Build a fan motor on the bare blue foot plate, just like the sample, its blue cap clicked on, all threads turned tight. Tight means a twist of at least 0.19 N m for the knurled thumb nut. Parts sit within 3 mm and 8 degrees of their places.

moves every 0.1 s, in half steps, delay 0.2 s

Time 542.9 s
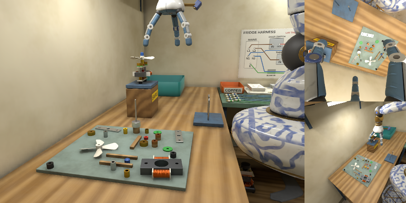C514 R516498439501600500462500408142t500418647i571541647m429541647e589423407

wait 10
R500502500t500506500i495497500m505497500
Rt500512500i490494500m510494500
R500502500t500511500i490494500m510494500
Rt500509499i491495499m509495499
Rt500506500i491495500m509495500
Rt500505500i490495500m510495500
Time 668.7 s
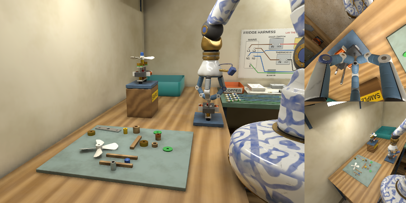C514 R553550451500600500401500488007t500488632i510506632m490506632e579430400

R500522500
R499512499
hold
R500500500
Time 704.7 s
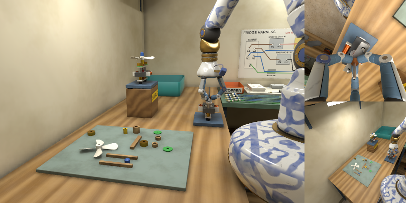C514 R555552460502600497403503523012t500485631i512506632m487506632e578433407

Rt500501499i499499499m501499499
Rt500499500i501500500m499500500
R500500500t500499500i501500500m499501500
R500498500t500498499i502501500m498501500
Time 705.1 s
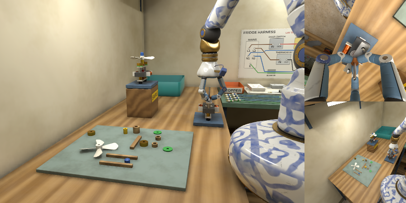C514 R555552460502600497403503523013t500484632i512507632m487507631e578433407

Rt500498499i502501500m498501500
R500496500t500494500i506504500m495503500
R501492501t500493501i508505501m493505501
R500482500t500494501
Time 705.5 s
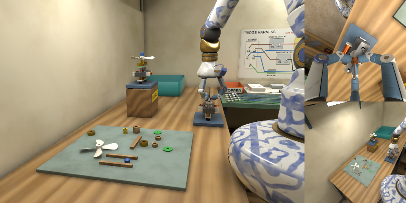C514 R555552460502600497403503523018t500482631i514508632m485508631e578433407

R500466500m496503501
R500430500
R494402497
R470412479500498500500
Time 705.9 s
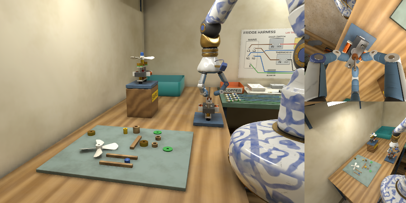C514 R555546460502600497403503523033t500475632i522512633m479512632e578432405

R441444459500494500500
R417494443501492501500
R404538434501492501500
R398556431501492501500
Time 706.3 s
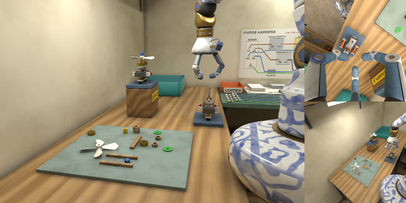C514 R546530454502600498402502520034t500475632i522512633m478512633e579427394

R397558429500490503500
R397556429500490503500
R399560432503490503500
R412572440503492503500
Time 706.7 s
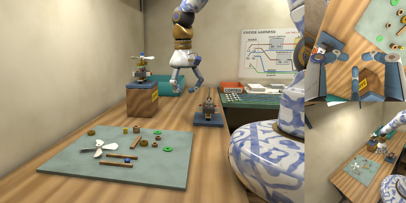C514 R524542439501600499401502514034t500475632i522512633m478512633e571428395

R428582452500494503500
R453582470
R477572484
R490552493
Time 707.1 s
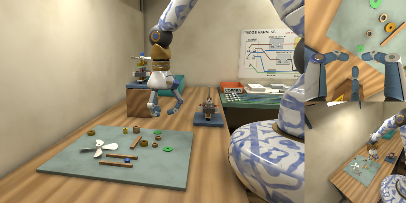C514 R507559427501600500400501508034t500475632i522513633m478512633e557435399

R496532498
R500514500
R501502501501500501500
hold
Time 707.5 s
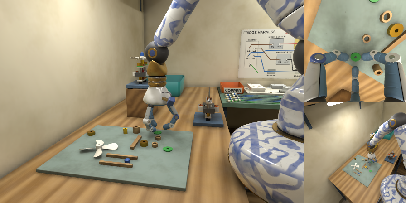C514 R504569425500600500400500508034t500475632i522512633m478512633e549441403

hold
R500500500
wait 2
R500502500
R499506499
R497510500
R497512500
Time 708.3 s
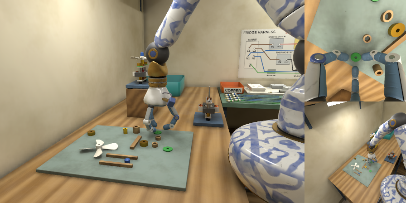C514 R504569425500600500400500508034t500475632i522512633m478512633e549441403

R500512500
R500510500
R500510500
hold
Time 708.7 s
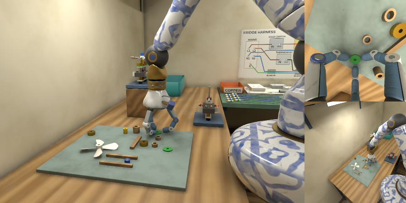C514 R504572425500600500400500508034t500475632i522512633m478512633e547443404

R500500500
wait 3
Ri501501500
Ri501501500
Rt500505500i497499500m503498500
Rm504498500
Ri496498500m504498500
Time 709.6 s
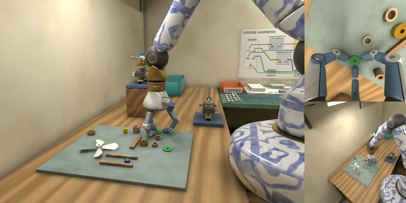C514 R504572425500600500400500508034t500475632i522513632m478512632e547443404

Rt500503500i496498500m504498500
Rt500503500i496498500m504498500
R501502501i496498500m504498500
Rt500500501i499499500m502499500
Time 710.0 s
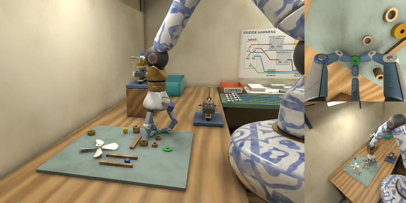C514 R504572425500600500400500508025t500480632i518511632m482510632e547443404

Rt500500499i498498498m502498498
R500502500t500502498i496497497m504497497
hold
Rt500502499i496498498m504498498
hold
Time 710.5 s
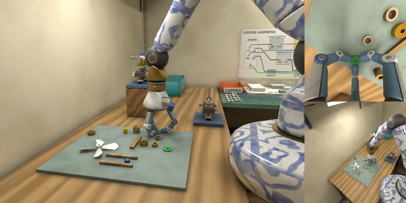C514 R504572425500600500400500508022t500481632i517509632m484509632e547443404

hold
R506484503
R515464508
R537442520500496500500
R560430532500492500500
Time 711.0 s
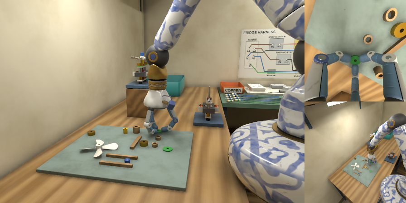C514 R505570426500600500400500508021t500481632i517509632m484509632e548442404

R579432541499490499500
R590440547499488499500
R594444552499488499500
R596446550499488499500
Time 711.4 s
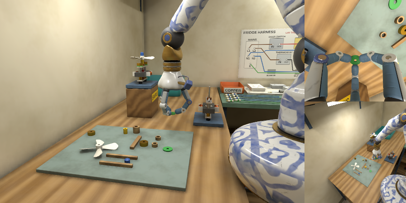C514 R519556433499600500400499502021t500481632i517509632m484509632e561434401

R594448549500488497500
R591450549500488497500
R582464544499490499500
R569482537499492499500
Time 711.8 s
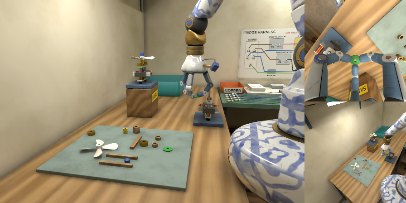C514 R539544444500600500400500493021t500481632i517509632m484509632e575428396

R546498526
R525506515
R511506506
R504504502
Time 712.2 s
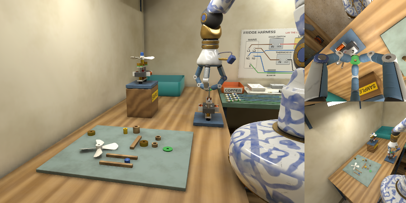C514 R552541451500600499401500488021t500481632i517509632m484509632e581427394

hold
hold
R500498500
hold
hold
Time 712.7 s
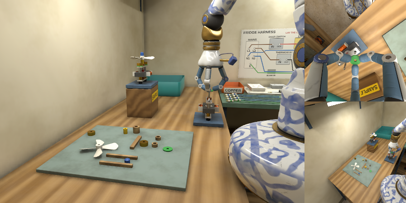C514 R553542451500600500401500488021t500481632i517509632m484509632e581427395

hold
R500516500
R500530500
R501530501
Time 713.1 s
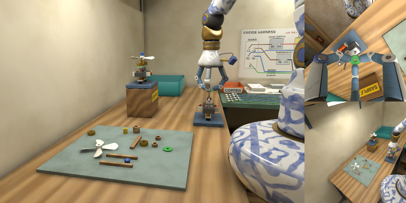C514 R553542451500600500401500488021t500481632i517509632m484509632e581427395

R501524499
R500514500
hold
hold
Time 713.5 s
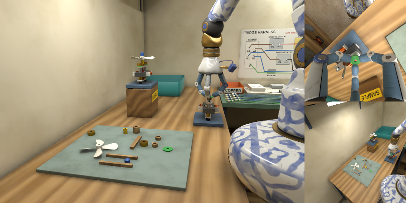C514 R553548451500600499401500488021t500481632i517509632m484509632e580429399

hold
R500502500
R500508500
R500510500
R500510500
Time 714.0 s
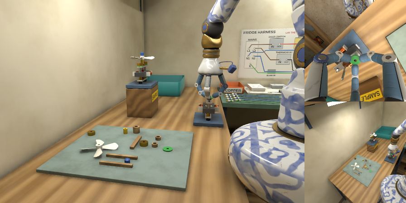C514 R553549452500600500401500488021t500481632i517509632m484509632e580429400

R500510500
R500510500
R500508500
hold
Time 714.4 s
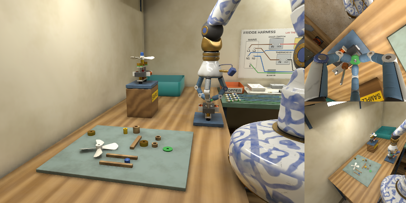C514 R553551451500600499401500488021t500481632i517509632m484509632e580430401

hold
R500500500
R500502500t500501499i498499499m502499499
Rt500499500i501500500m499500500
R500498500i501501500m499501500
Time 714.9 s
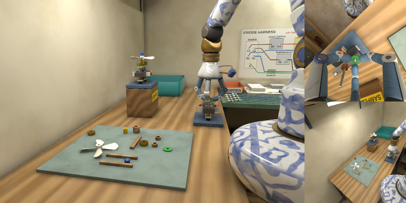C514 R553552451500600500401500488021t500481632i517509632m484509632e580430402

Rt500498500i502501500m498501500
R500496500t500496500i504503500m495503500
R500496500t500495500i504503500m495503500
R500494500t500496501i503502501
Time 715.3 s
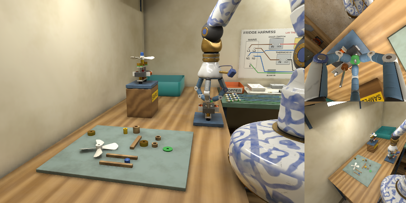C514 R553552451500600500401500488024t500480632i518510632m483509632e580430402

R497482497i502501501
R492470488500502500500
R473458462500512500500
R450456434500522500500
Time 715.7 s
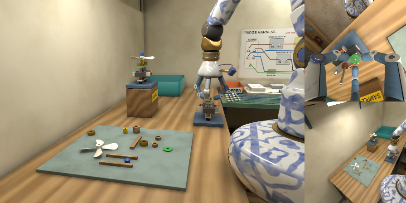C514 R553550451500600500401500488033t500475633i521512632m479512632e580429400

R434482411500530500500
R425516398499536501500
R419532392499540501500
R418536391499540501500
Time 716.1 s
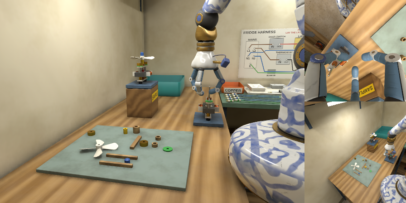C514 R543543438500600501400500503034t500474633i522512633m478512632e578425389

R421536391499540501500
R422538392499538501500
R423544399499536501500
R433552410497532503500
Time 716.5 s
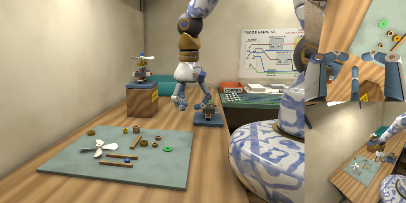C514 R526550415501600501406501533034t500474633i522512633m478512632e570425385

R452560433498520504500
R470562459500510503500
R485550481
R493532493
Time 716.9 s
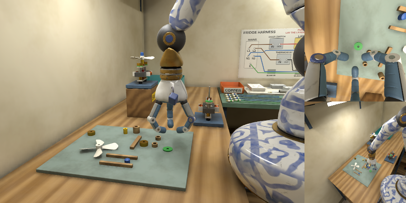C514 R512561396501600501415500553034t500474633i522512633m478512632e556430385

R497514497
hold
hold
hold
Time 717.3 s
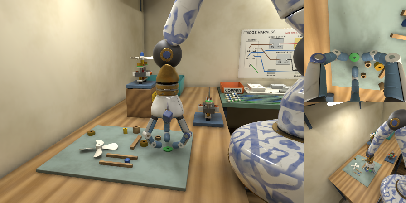C514 R510569393500600500416500554034t500474633i522512633m478512632e548434386

hold
R501502501
R503508500
R503510500
R501510501
R501510501
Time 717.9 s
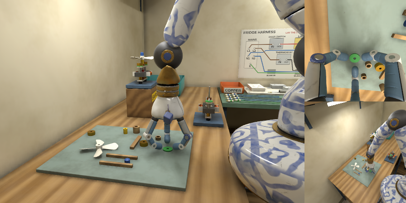C514 R510570393500600500416500554034t500474633i522512633m478512632e548434386

R501510501
R500510500
R500508500
R500498500
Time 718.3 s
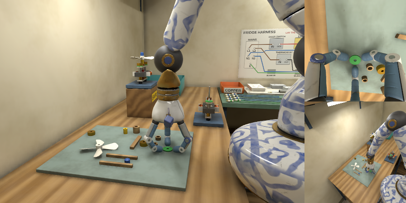C514 R511572394500600500416500554034t500475632i522512632m478512632e546436387

Rm499501501
hold
hold
hold
hold
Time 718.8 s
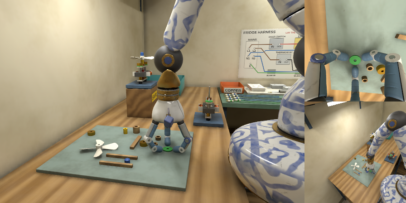C514 R511572394500600500416500554035t500475633i522513633m478513633e546436387

R500500500t500505500i496498500m505497500
hold
R500502500t500505500i495497500
Rt500503500i495497500m505497500
R500502500t500503500m505497500
Rt500503500i496498500
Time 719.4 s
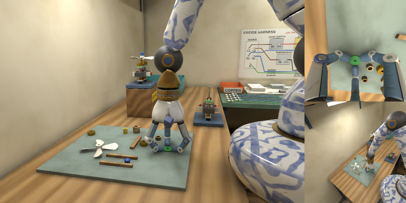C514 R511572394500600500416500554025t500480632i518510633m482510633e546436387

Rt500500499i498499499m502499499
R500502500t500502498i495498497m504498497
Ri495497496m505497496
hold
Rm504498498
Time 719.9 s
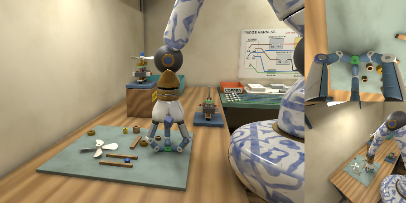C514 R511572394500600500416500554022t500480632i516509633m484509633e546436387

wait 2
R504484504
R511468512
R526450534t500502499i496498498m503498498
R543440555t500501499i497498499m503499499
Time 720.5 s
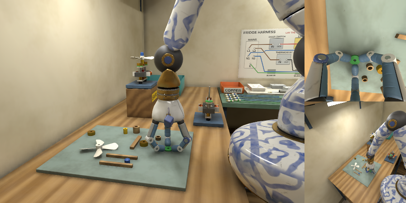C514 R511571394500600500416500554021t500480632i516509632m484509632e547435387

R557444573499500499500t500502499i497498498m503499498
R560454583i496498498
R560460589t500503498i496498497m504498498
R562460590
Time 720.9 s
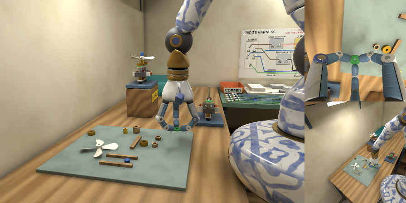C514 R519559405499600500416499554021t500480632i516509633m484509632e562428387

R560460592
R559462590
R557462591
R554460594
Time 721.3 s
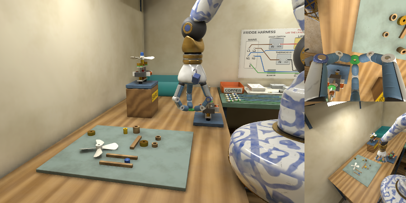C514 R532550424499600500416500554021t500480632i516509632m484509633e572426388

R553460596
R553462596501502499500
R551468594
R547476592
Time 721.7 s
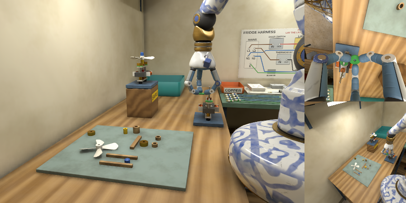C514 R545541445499600499416500554021t500480632i516509632m484509633e577426392

R539496578
R529518558
R517526536e506518536
R508522517
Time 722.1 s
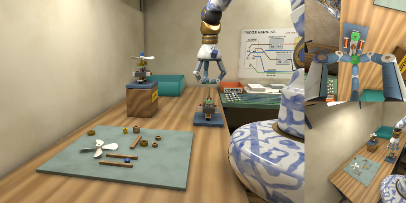C514 R555537464499600499416500555021t500480632i516509632m484509633e579429400

R501512504
Ri497496498m504497497
hold
hold
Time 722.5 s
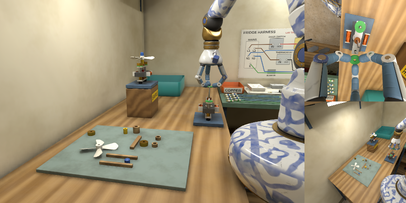C514 R557541469500600500416500555021t500480632i516509632m484509633e580432406

hold
hold
hold
R500514500
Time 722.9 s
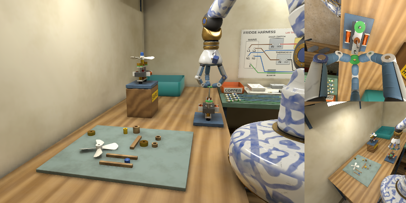C514 R557542469500600500416500555021t500480632i516508632m485509632e580432406

R500528500
R500530500
R499524499
R500514497
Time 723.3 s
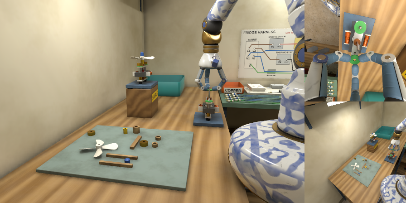C514 R557545469500600500416500555021t500480632i516508632m485509632e579433407

Rm503497498
hold
hold
R500500500
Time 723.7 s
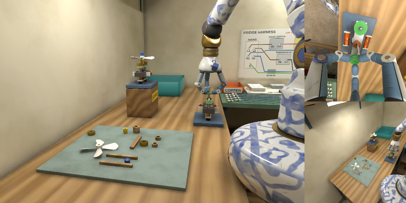C514 R557548469500600500416500555021t500480632i516508632m484509632e579434409

R500504500
R500510500
R500512500
R500510500
R500510500
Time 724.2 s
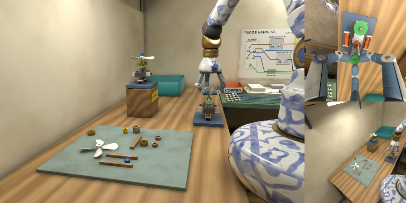C514 R557549469500600500416500555021t500480632i516508632m484508632e579435409

R500510500
hold
R500500500m502497499
hold
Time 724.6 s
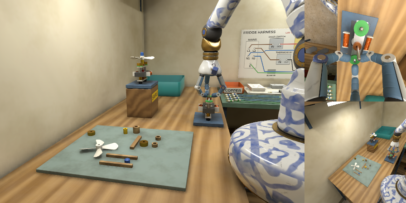C514 R557551469500600500416500555021t500480632i516508632m484508632e578435411

hold
hold
hold
hold
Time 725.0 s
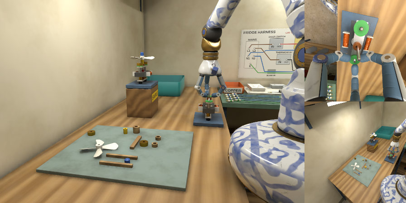C514 R557551469500600500416500555021t500479632i516508632m484508632e578435411

Rt500502499i498498499m502498499
R500502500t500501500i499499500m501499500
Rt500499500i501500500m499500500
R500500500t500498500i501501500m499501500
R500498500t500497500i502501500m498501500
R500496500t500497500i503502500m497502500
